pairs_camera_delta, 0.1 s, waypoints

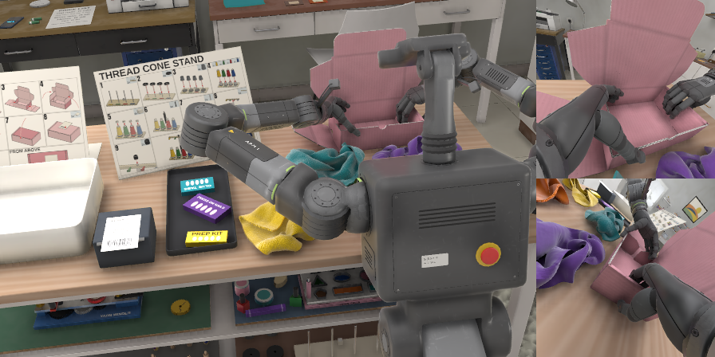R 418 -156 1684, -20 83 52, -97 -9 -23, 23, tips 15 33 122, 21 71 125, 5 72 125, -13 73 121, -27 69 110. L 233 -165 1636, 78 41 48, 13 64 -76, 96, tips 16 19 119, 21 -112 121, 4 -113 121, -8 -110 120, -29 -108 100. Base. Camera 856, -5 -83 -56

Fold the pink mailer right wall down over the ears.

R: position x=+6 y=+0 z=+2 rotation rx=-1.4 ry=-5.4 rz=+8.1 grip=-17 thumb thumb_x=+1 thumb_y=+7 thumb_z=-2 index index_x=+0 index_y=-13 index_z=-3 middle middle_x=+0 middle_y=-5 middle_z=-1 ring ring_x=+0 ring_y=-1 ring_z=+0 little little_x=+0 little_y=-1 little_z=+0 | L: position x=+1 y=+5 z=+4 rotation rx=-1.5 ry=+0.2 rz=-0.9 thumb thumb_x=-1 thumb_y=-2 thumb_z=+0 index index_x=+0 index_y=+0 index_z=+0 middle middle_x=+0 middle_y=+0 middle_z=+0 ring ring_x=-4 ring_y=+3 ring_z=+1 little little_x=+1 little_y=+1 little_z=+1 | base forward=+0 left=+0 turn_left=+0.0
